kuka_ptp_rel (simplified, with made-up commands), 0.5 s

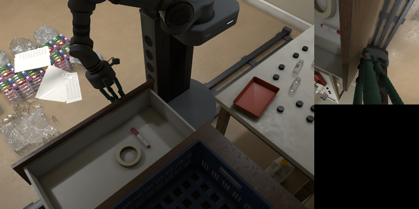R joints 74 38 54 112 13 40 -113, 71 -411 654, 32 20 -92, -46 -82 -34, 30. Torso joints 626. Camera 725 -718 1551, -49 37 -79, 63 77 -3

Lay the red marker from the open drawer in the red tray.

PTP_REL {A1 1.56, A2 -0.73, A3 -8.11, A4 1.44, A5 -5.23, A6 5.79, A7 3.41}
GRIP(51.0)
